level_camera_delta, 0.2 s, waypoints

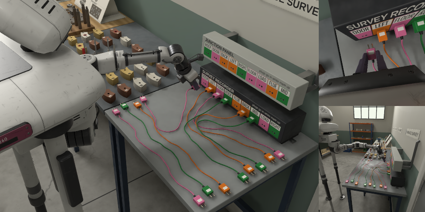R 161 885 1323, 42 87 26, 53 0 -85, 24. Base. Camera 941, 0 60 80, 100 0 0

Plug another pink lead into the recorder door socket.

R509507518500496500476 B500499500
